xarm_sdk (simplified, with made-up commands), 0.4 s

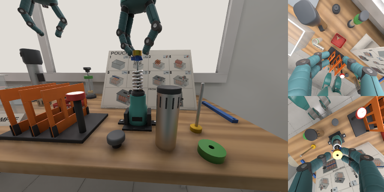R 463 -50 220, 0 0 -100, 61 79 0, 25, tips 0 -21 145, 12 20 147, -12 21 147. L 641 257 302, 0 -1 -100, 38 -93 1, 32, tips 0 25 146, 12 -24 147, -12 -24 146. Base. Camera 189 -16 166, 95 -17 -26, -17 -98 0
right.set_servo_cartesian([462.8, -49.9, 219.6, -179.8, -0.1, 142.2])
right.set_gripper_position(167)
right.move_thumb(0.0, -21.3, 145.5)
right.move_index(11.5, 20.2, 147.1)
right.move_middle(-11.5, 20.9, 146.6)
left.set_servo_cartesian([641.4, 256.7, 302.4, 179.6, 0.0, 22.1])
left.set_gripper_position(217)
left.move_thumb(0.0, 25.1, 145.8)
left.move_index(11.5, -24.2, 146.7)
left.move_middle(-11.5, -24.4, 146.5)
base.move(0.0, 0.0, 0.0)

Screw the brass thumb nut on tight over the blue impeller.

right.set_servo_cartesian([462.8, -50.5, 219.6, -179.9, 0.0, 137.5])
right.set_gripper_position(96)
right.move_thumb(0.0, -13.7, 145.4)
right.move_index(11.5, 17.9, 146.2)
right.move_middle(-11.5, 18.0, 146.8)
left.set_servo_cartesian([641.4, 256.6, 302.5, 179.6, 0.0, 22.1])
left.set_gripper_position(220)
left.move_thumb(0.0, 25.2, 145.0)
left.move_index(11.5, -24.8, 146.3)
left.move_middle(-11.5, -24.1, 146.5)
base.move(-0.2, -0.1, 0.0)
